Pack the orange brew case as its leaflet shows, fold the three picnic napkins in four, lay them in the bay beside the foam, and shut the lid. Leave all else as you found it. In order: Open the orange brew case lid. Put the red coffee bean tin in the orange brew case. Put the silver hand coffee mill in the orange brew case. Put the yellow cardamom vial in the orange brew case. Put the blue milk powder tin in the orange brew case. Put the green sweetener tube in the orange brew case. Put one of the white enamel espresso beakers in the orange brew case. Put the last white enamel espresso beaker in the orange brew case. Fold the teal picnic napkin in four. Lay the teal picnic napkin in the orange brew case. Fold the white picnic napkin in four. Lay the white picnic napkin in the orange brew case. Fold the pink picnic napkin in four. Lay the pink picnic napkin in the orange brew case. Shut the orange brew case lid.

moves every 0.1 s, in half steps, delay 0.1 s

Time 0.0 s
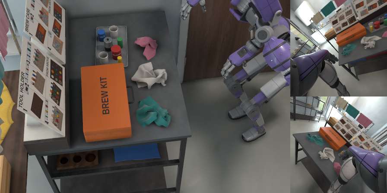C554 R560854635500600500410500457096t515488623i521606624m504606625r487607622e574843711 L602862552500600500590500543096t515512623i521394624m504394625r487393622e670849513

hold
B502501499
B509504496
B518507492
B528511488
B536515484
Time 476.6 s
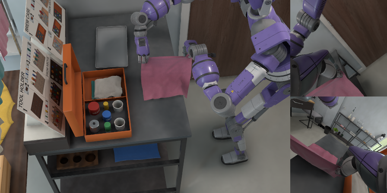C554 R498899596500600496513496401000t514542624i520550625m504549626r488547622e551842663 L556896604487598516511517402000t515459625i518448626m504450625r488453621e585864502

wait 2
R502502469504500501500 L503504473504500501500
R504506440507500504500 L505508445509500503500
R506512423509498505500 L505514428510502504500
R506516426510498504500 L505518431510502504500
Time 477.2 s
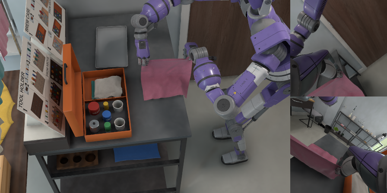C554 R499899589499600499513499401000t514542624i520550625m504549626r488547622e549842657 L557897597486597520510521403000t515459625i518448626m504450625r488453621e592863493

R506522429510500504500 L505524433510502504500
R505524433509500505500 L505526436509500503500
R504528435509500505500 L505532436509500503500
R506530435507500504500e498502432 L506536438509502503500
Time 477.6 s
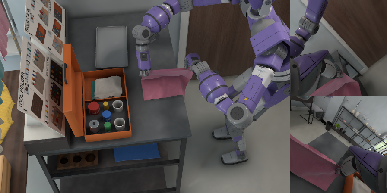C554 R500904575496600506513507401000t514542624i520550625m504549626r488547622e548843643 L558902583484595526509528404000t515459625i518448626m504450625r488453621e604859483

R505534439507500504500 L507538440509502503500
R502534442507500504500 L505538445509502503500
R503538456507500504500 L501540458507500504500
R502538469506498505500 L500542470507500504500
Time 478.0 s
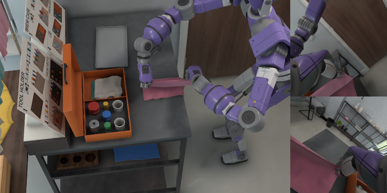C554 R501911562494599512513512402000t514542624i520550625m504549626r488547622e549845629 L559910571482593532507534406000t515459625i518448626m504450625r488453621e614858478

R498540484506498505500 L501544484506502503500e514514502
R498540493507500504500 L500542494506502503500e506520508
R497538497507500504500 L499542499506502503500e506524511
R499536499506500503500 L499540499506500503500
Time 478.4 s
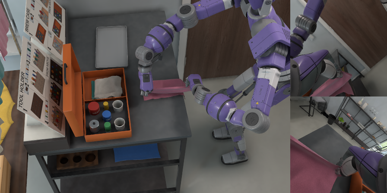C554 R501919560491598516513517402000t514542624i520550625m504549626r488547622e552848621 L559919569480591537505539408000t515459625i518448626m504450625r488453621e616862479

R499532499503500503500 L497532500504500501500
R499528499503500503500 L500528500504500501500
R497514500 L500516500
hold
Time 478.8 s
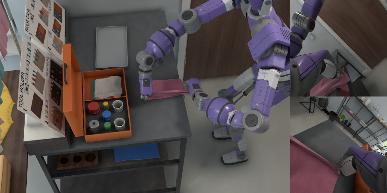C554 R500925559489598519513520403000t514542624i520550626m504549626r488547622e554850616 L558925568479589540505542409000t515459625i518448626m504450625r488453621e618866481

hold
hold
R500500500
hold
hold
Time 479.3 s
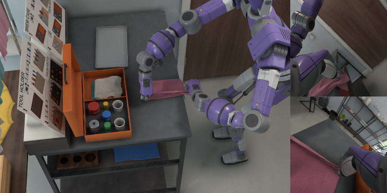C554 R501926559489598519513520403000t514542624i520550626m504549626r488547622e554850616 L558925568479589540505542409000t515459625i518448626m504450625r488453621e618866482

R500500500509498505500 L500500500508502500500
R501500499519496512500 L501500499520504502500
R504498496527494517500 L500502497530506503500
R503498497529494519500 L500502497534506505500
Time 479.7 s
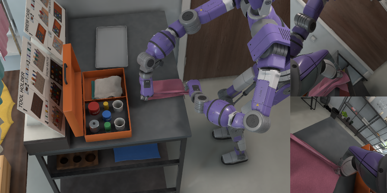C554 R501926560483595527513529405000t514542624i520550626m504549626r488547622e554849615 L558925568479585548503550413000t515459625i518448626m504450625r488453621e621870484

R501498499529494519500 L499502499534506505500
R503500497527492517500e513500468 L500502500531506505500
R503500497527492517500 L500502500531506505500
R503502497527494517500e520508464 L500502497531504505500
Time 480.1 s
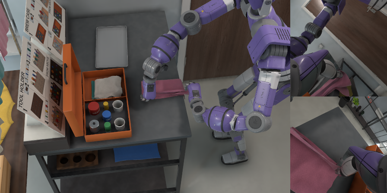C554 R501925560469585544512549414000t514542624i520550626m504549626r488547622e556848610 L558925569479570568497569427000t515459625i518449626m504450625r488453621e624878490

R500500500520496513500 L500502497523502502500
R501500499511498505500 L500500500511502500500
hold
hold
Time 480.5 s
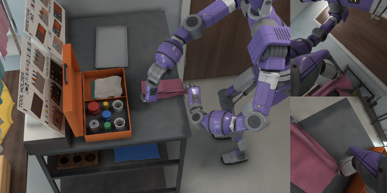C554 R500925560462576553510560421000t514542624i520550626m504549626r488547622e558848605 L558924569479560577494578438000t515459625i518449626m504450625r488453621e623881494

R499462516e471490552 L501462517e511500497
R497426533 L497426533e514494488
R492418547499500501500 L496422543e502490489
R494444544 L494444541
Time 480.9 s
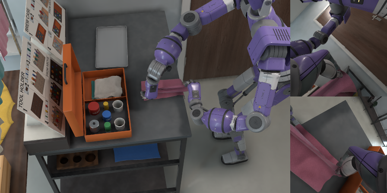C554 R500915564462576553510560421000t514542624i520550626m504549626r488547622e551844618 L557915573479561577495578437000t515459625i518449626m504450625r488453621e625880492

R494456541 L496456540
R494458544 L496458543
R491460563 L494460562
R490468575 L491468574
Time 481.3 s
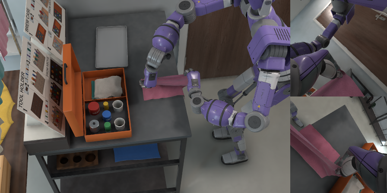C554 R499906573462576552510560421000t514542624i520550626m504549626r488547622e548840631 L556906582479561577495578437000t515459625i518449626m504450625r488453621e621880493

R491480560 L492480558e472508518
R497496527 L498498526
R502516480 L504516479
R507530446 L508530445
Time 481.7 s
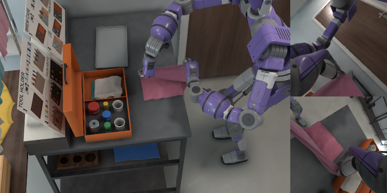C554 R498903582462576552510560420000t514542624i520550626m504549626r488547622e547839636 L555903592480561577495578437000t515459625i518449626m504450625r488453621e619881495

R509538432 L509540432
R508544433 L509546435
R508550442 L508550442e518498492
R507550452 L507552452e508500497
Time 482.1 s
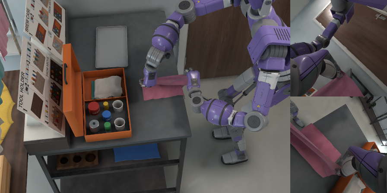C554 R499911569462576553510560421000t514542624i520550626m504549626r488547622e551844621 L557911578479560577495578438000t515459625i518449626m504450625r488453621e624881493

R504550460 L504550460
R503544467 L505544469
R502526483 L502524483
hold
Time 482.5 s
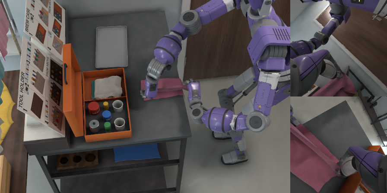C554 R500921562462576553510560421000t514542624i520550626m504549626r488547622e556848610 L558921570479560577495578438000t515459625i518449626m504450625r488453621e625882494

L500502500
hold
hold
hold
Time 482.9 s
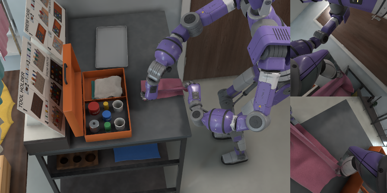C554 R500921561462576552510560421000t514542624i520550626m504549626r488547622e556849610 L558921570479560577495578437000t515459625i518449626m504450625r488453621e625882494

R501512490 L501514490
R501520482t503520492 L502526483
R502516483t503513495i500494497m500498497r499504500 L502522486t502485494i502508497m500500499r499495501
Rt502498498i501505499m500508499r500510500 Lt501501498i502494501m500491500r499486501
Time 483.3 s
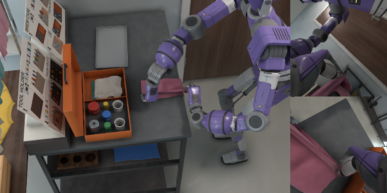C554 R501924559462576552510560421000t514542624i521551626m504550626r487548622e559850605 L558925568479560577495578437000t515459625i518448626m504450625r488453622e625883495

R499496499t501488500i500512500m500512500r500515501 Lt500511499i502489500m500488500r499484500
R500494494t501485501i500516501m501514500r501510500 L501500499t500514499i502489499m500486500r501489500
R506488479t500487502i500511500r500509500 L502494483i502489499r501492500
R516482466t500497501i500501500m500502500r500502499 L506484464t500501500i501499499m500500501r501500500
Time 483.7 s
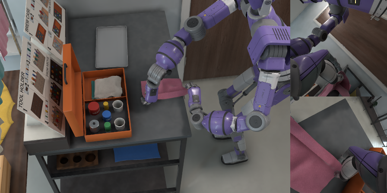C554 R501922556462576552510560421021t515529625i521566626m504565626r488563622e560849603 L559924566479561577495578437022t515472624i521436625m504435625r488436622e626882494

R524462457t500497500i500501499m500502500r500505500 L517466450t500502500i500497500m500498500r500496500
R527448459i500501500 L528458447
R520460475 L520470464
R510484490t500499500 L509488487
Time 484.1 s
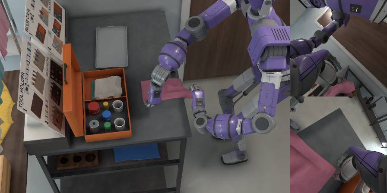C554 R506914549462576552510560421023t515527624i521566626m504566626r488566622e560845601 L563917557479561577495578437023t515472624i521434625m504434625r488434622e631876487

R500498500 L500498500
hold
hold
hold
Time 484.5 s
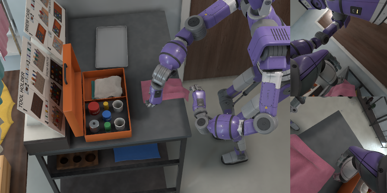C554 R506914549462576552510560421024t515527624i521566626m504566626r488566622e559845601 L563917557479560577495578437024t515473624i521434625m504434625r487433622e631876487

hold
hold
hold
hold
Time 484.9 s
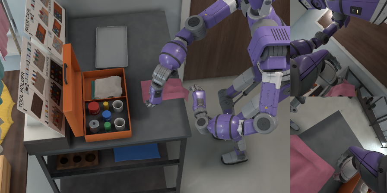C554 R506914549462576552510560421024t515527624i521566626m504566626r488566622e559845601 L563917557479560577495578437024t515473624i521434625m504434625r487433622e631876487

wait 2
R507496512501488496500t500499500i500501500m500502500r500501500 L503496500484496502500t500502500i500498500m500498500r500498500
R515490525501476493500t500494500i500507500m500507500r500507500e467494559 L507492498470494502500t500508500i500492500m500492500r500492500
R520486535501470490500t500488500i500512500m500512500r500511500e464490571 L508488500465492503500i500492500
R521486536501468490500t500488500i500511500m500511500r500511500 L508488500465492503500
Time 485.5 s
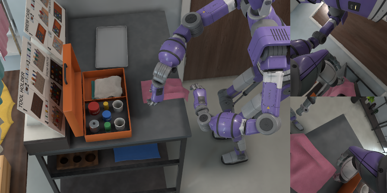C554 R508913553458577547524560423035t515522624i521572626m504572626r488572622e554844610 L563916557476572565496566425036t515478624i521428625m504428625r487427622e633870482

R520486535501468490500r500508500 L508488500466492504500
R521486533501470490500 L507488498466490504500
R521486533501470490500 L508488500465490503500
R518486533504470490500 L508488500465492503500
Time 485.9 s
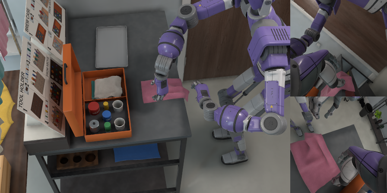C554 R512910560453580538544558431050t515514624i521579626m504579626r488580622e550843622 L565915556471585543501545411040t515480624i521426625m504426625r487425622e634860475

R518486533504468490500 L507488501463492504500
R519486532501468490500 L507490501465494505500t500503500i500497500m500497500r500497500
R518486533501470490500 L506494503471504508500t500508500i500492500m500492500r500492500
R518486533501470490500 L504500504472516509500
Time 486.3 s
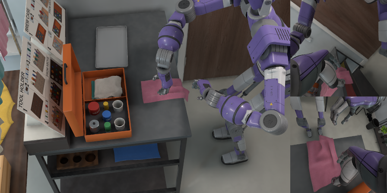C554 R516907566451583528562556444050t515514624i521579626m504579626r488580622e548843631 L566913555466592521502523403046t515483624i521423625m504423625r487422622e631853472

R518486533502470489500 L504502504473522511500
R518488533504470490500 L504502504472524512500
R518486533503470491500 L504504504472524512500e476510508
R521488533501470493500t500498500i500502500m500502500r500502500 L504504504473524511500
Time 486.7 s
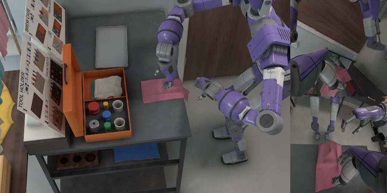C554 R520904573452585518576552461050t515514624i521579626m504579626r488580622e548842638 L567914556461592508484502401056t515488624i521418625m504418625r487418622e626855474

R529496533502472504500t500493500i500508500m500508500r500507500 L503504506473524511500
R541506533503476517500t500491500i500510500m500510500r500509500e500492547 L504504507472524512500
R548508531502478524500 L506502505472522512500
R548508531501478525500 L507502504473522511500
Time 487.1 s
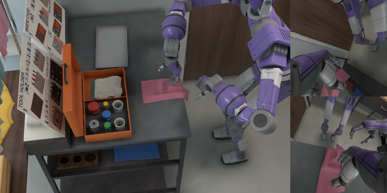C554 R527904579441580510577559476067t515506624i521588626m504588626r488588622e548840648 L568914556454589498468481407056t515488624i521418625m504418625r487417622e621858476

R549510532501476525500 L504504504473524511500
R548510531502476524500 L504504504473524511500
R549510532502478524500 L504504504472522512500
R546508532502478524500 L506504505472522512500
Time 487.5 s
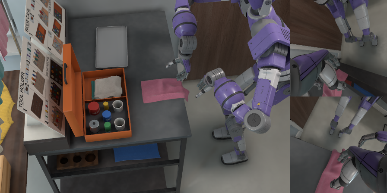C554 R537905586426568499567573489069t515505624i521589626m504589626r488589622e549841656 L568915557445583489456461419056t515488624i521418625m504418625r487417622e616862480

R546510532502476527500 L506504505472524512500
R548510534502476527500 L504504504472524512500
R548510534501478525500 L504504504473524511500
R545512531501478525500t500497500i500503500m500503500r500503500 L506504503473522511500
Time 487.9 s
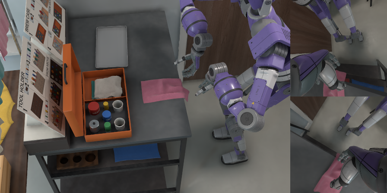C554 R547907593415551484551586501069t515505624i521589626m504589626r488589622e551843662 L569916557435574484447441440056t515488624i521418625m504418625r487417622e611866484

R540522524498482526500t500494500i500505500m500505500r500506500 L506506503472522512500
R536534514495488526500 L504506504472524512500
R533540509492492529500e514546494 L504506504473524511500
R533540509492492529500e517550491 L506504503473522511500
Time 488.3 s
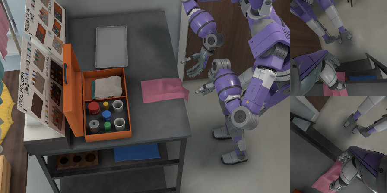C554 R554912595410535476536593502079t515499624i521594626m504594626r488595622e554851663 L570916558427566482444428459056t515488624i521418625m504418625r487417622e606870489

R533540509491490527500e523554496 L506504503472522512500
R534540510491490527500e534562507 L506506503474522514500t500502500i500498500m500498500r500498500
R531538510491490527500e544566514 L507512504482520519500t500507500i500493500m500493500r500493500
R533542512492490529500e550566520 L510520504491516524500i500493500
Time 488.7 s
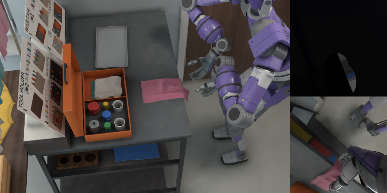C554 R560920597406515468517598497080t515499624i521594626m504594626r488595622e561863664 L570917559418555483448417481060t515490624i521416625m504416625r487415622e604873493

R533542509492490529500e554562521 L513524504497514527500
R530540506490490529500e556556517 L511522502498514528500
R517554494487490532500e560560509 L511526502498514528500t500501500
R499566480487492534500e564562496 L510524504498514528500
